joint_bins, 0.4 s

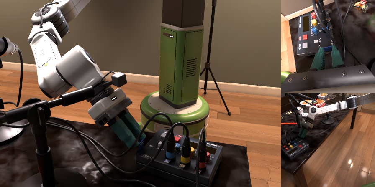R joints -29 65 -86 53 -77 47 -56, 540 655 68, -37 59 -72, 85 53 0, 23. Torso joints 389. Camera 796 1132 436, -45 -79 -42, -87 49 0

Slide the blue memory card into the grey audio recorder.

122 131 126 122 127 130 132 37 128
